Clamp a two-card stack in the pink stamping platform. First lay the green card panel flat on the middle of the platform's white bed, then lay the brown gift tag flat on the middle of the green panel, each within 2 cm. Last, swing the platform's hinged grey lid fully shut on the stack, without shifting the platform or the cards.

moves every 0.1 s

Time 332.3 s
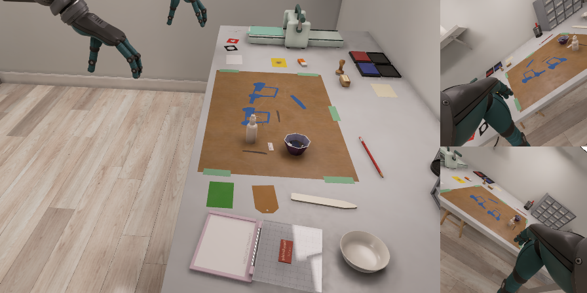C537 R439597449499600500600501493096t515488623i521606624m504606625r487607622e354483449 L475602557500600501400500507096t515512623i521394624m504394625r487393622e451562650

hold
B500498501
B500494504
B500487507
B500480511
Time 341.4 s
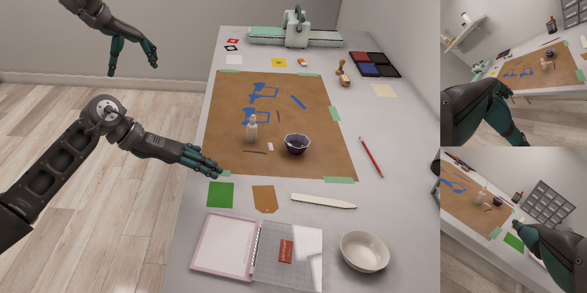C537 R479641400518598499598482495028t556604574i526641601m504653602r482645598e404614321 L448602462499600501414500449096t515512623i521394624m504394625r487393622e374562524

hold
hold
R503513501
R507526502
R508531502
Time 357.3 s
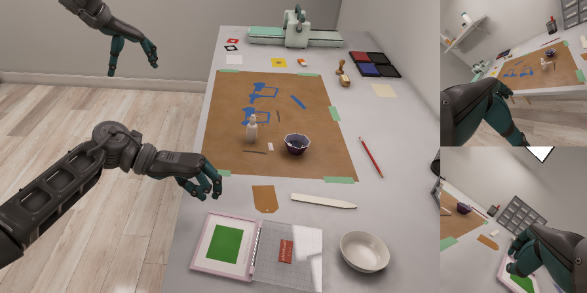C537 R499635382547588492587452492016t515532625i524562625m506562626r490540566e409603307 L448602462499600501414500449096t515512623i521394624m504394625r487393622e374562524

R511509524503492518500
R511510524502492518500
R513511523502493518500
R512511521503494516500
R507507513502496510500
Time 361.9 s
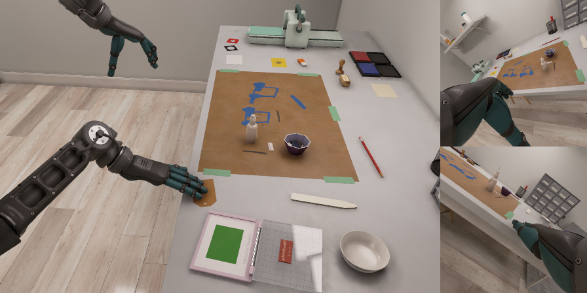C537 R470658402518598499598482494030t555604574i527643597m505655601r482645598e401614319 L448602462499600501414500449096t515512623i521394624m504394625r487393622e374562524

R483502503m501496504
R490501502m500494506
Rm500495505
hold
Rm499496504
R499502500
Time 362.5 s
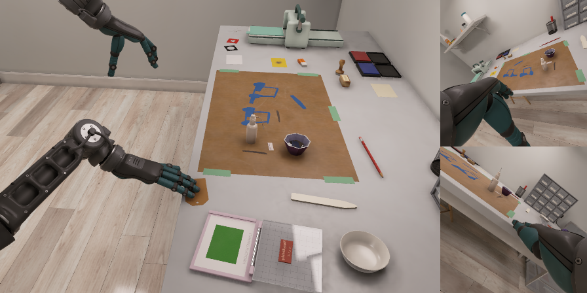C537 R466658403518598498598482493030t555604574i527643597m505654601r482645597e398614320 L448602462499600501414500449096t515512623i521394624m504394625r487393622e374562524

R496502500
R492502500
R490502500
R491501500m500495505e499499498
R494498500e501499498
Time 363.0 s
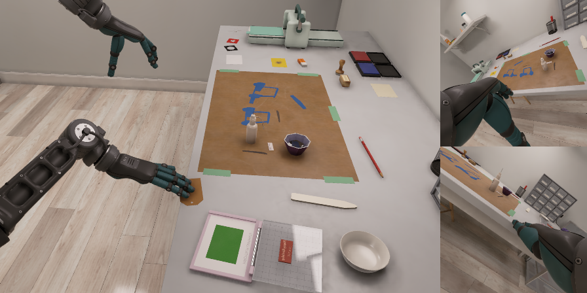C537 R463658403518598498598482493030t555604574i527643597m504654601r482645597e397614319 L448602462499600501414500449096t515512623i521394624m504394625r487393622e374562524

R498495500m500495506e502499499
R499490501
R502485500500500499500
R510481498500500493500m500502498
R517479496500500487500m500504496
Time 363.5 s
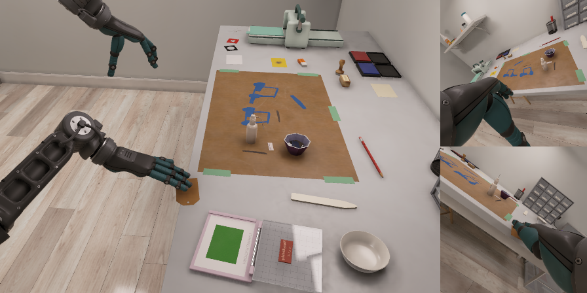C537 R463653403520598498598480493027t555604574i527643597m504649607r482645597e398613318 L448602462499600501414500449096t515512623i521394624m504394625r487393622e374562524

R521478495499500484500m500504496
R521478495498500483500
R521478495499500483500
R519480495499500484500e510495493
R512488496499500490500
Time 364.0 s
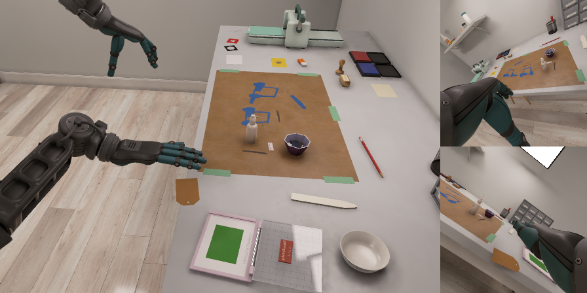C537 R476640400550587496586450493030t555604574i527643597m504654602r482645597e402611315 L448602462499600501414500449096t515512623i521394624m504394625r487393622e374562524

hold
R500500500500500499500
hold
hold
hold
